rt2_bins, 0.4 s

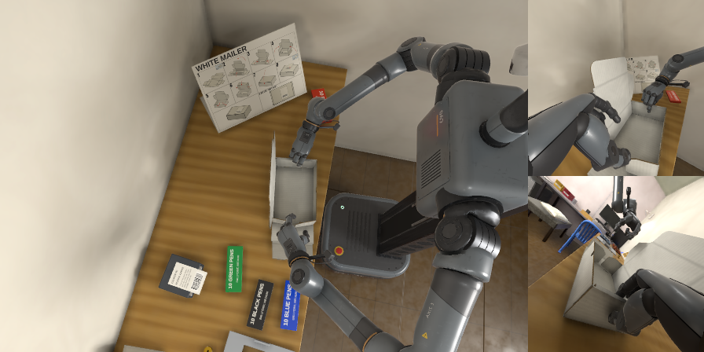R 439 -105 51, 19 31 -93, 25 90 35, 0, tips 15 37 123, 24 54 124, 6 47 64, -14 43 57. L 416 170 168, -22 -54 -82, -79 59 -18, 30, tips 17 -15 123, 26 -78 125, 6 -44 75, -13 -40 67. Base. Camera 486 406 1309, 6 -33 -94, -99 -15 -1

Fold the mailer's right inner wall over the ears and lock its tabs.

0 128 128 128 128 128 128 255 128 128 128 128 128 128 128 128 128 128 128 128 125 156 128 198 83 64 176 128 128 128 128 128 128 128 128 128 128 128 128 128 128 128
